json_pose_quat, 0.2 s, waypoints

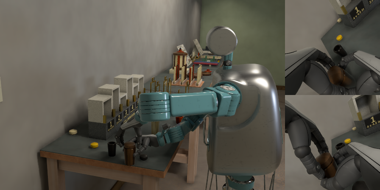R 467 193 44, 36 85 -38, 92 -39 1, 44, tips 15 17 124, 21 76 126, 4 76 125. L 468 197 81, -1 0 -100, -100 2 1, 59, tips 15 -10 124, 21 -84 126, 4 -84 125. Base. Camera 34 1330 612, 31 -92 -25, -95 -32 1
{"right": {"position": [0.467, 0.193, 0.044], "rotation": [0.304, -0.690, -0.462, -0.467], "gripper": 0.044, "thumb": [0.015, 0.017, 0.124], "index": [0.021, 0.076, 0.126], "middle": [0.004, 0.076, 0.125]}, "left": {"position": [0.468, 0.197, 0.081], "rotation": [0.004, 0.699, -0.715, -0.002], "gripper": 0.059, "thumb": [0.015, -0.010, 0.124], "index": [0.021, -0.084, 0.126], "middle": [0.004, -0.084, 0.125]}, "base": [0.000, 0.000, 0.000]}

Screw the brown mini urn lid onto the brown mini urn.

{"right": {"position": [0.468, 0.193, 0.043], "rotation": [0.296, -0.698, -0.450, -0.472], "gripper": 0.029, "thumb": [0.016, 0.033, 0.121], "index": [0.020, 0.065, 0.123], "middle": [0.004, 0.071, 0.124]}, "left": {"position": [0.470, 0.197, 0.080], "rotation": [0.004, 0.839, -0.544, -0.002], "gripper": 0.060, "thumb": [0.015, -0.009, 0.124]}, "base": [0.000, -0.001, 0.000]}
